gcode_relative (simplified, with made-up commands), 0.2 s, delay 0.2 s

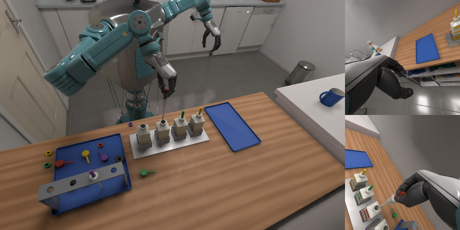R 470 -296 323, 5 -2 -100, 98 -18 6, 2, tips 15 38 124, 24 54 126, 7 55 125. L 401 238 278, 0 0 -100, -100 1 0, 46, tips 15 -16 124, 23 -77 125, 6 -77 126. Base. Camera 719 -676 710, -32 59 -75, 82 57 10

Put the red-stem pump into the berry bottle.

T1 G91 G1 X0.0 Y0.2 Z-31.9 A-0.1 B0.2 C0.0 S0.0
T2 G91 G1 X0.0 Y0.0 Z0.0 A0.0 B0.0 C0.0 S45.2
